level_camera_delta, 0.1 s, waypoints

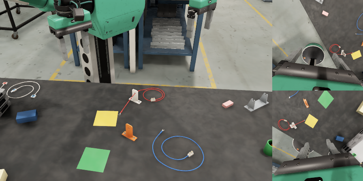R -188 322 640, 0 100 0, -75 0 -66, 62. L 233 324 827, 0 100 0, -71 0 -71, 110. Camera 572, 0 59 81, 100 1 0

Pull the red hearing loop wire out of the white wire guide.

R530520510499522500488 L510500510500500500500
